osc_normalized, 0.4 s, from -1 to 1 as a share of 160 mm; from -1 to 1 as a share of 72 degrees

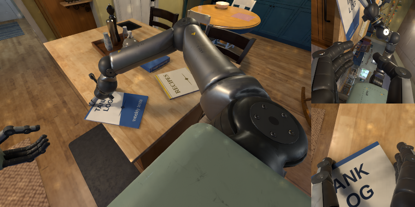R 669 -154 22, 64 5 -77, 19 -98 9, 126, tips 0 -75 145, 23 74 147, 0 74 147, -23 75 147. L 495 111 158, 2 -97 -24, 21 -23 95, 39, tips 0 29 145, 23 -28 147, 0 -28 147, -23 -28 147. Camera 111 -50 540, 46 -43 -78, -68 -74 0

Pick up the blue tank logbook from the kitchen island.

[-0.194, 0.280, 0.004, -0.002, 0.000, 0.138, -1.00, 0.000, -0.007, 0.000, 0.000, 0.000, 0.000, 0.000, 0.000, 0.000, 0.000, 0.000, 0.000, 0.210, 0.001, -0.302, -0.031, -0.073, -0.189, 0.37, 0.000, 0.000, 0.000, 0.000, 0.000, 0.000, 0.000, 0.000, 0.000, 0.000, 0.000, 0.000]
